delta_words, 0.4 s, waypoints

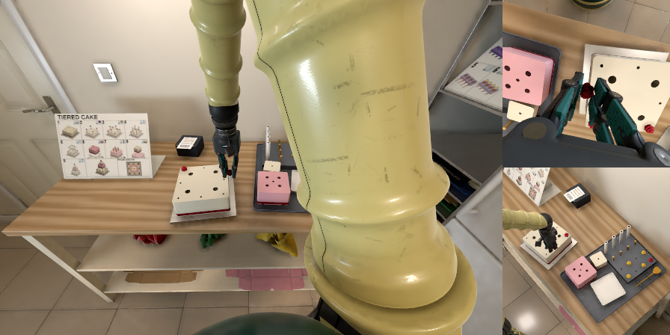R -77 433 535, 0 100 1, -100 0 6, 20. Base. Head -37 38. Camera 616, 0 62 78, 100 0 0

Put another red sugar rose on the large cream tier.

R left 28 down 30 near 32 tipaway 0 close 10 B500500500 E501500
